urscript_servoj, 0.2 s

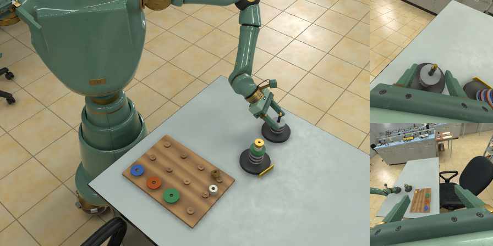R joints 94 54 -38 130 -116 91 3, 411 -130 580, 59 65 -48, 75 -66 4, 110. L joints 14 86 -61 101 15 -63 -31, 345 639 71, 46 63 -62, 81 -58 1, 67. Torso joints 348. Base. Camera 1210 119 1106, -66 12 -74, 19 98 0
servoj([1.6452, 0.9390, -0.6579, 2.2717, -2.0282, 1.5928, 0.0541]) # right
rq_move(0) # right
servoj([0.2387, 1.4997, -1.0697, 1.7620, 0.2583, -1.0978, -0.5478]) # left
rq_move(100) # left
set_torso([0.348])
set_base([0.000, 0.000, 0.0000])

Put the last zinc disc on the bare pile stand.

servoj([0.2385, 1.5012, -1.0698, 1.7646, 0.2596, -1.0994, -0.5472]) # left
set_base([0.000, 0.000, 0.0002])
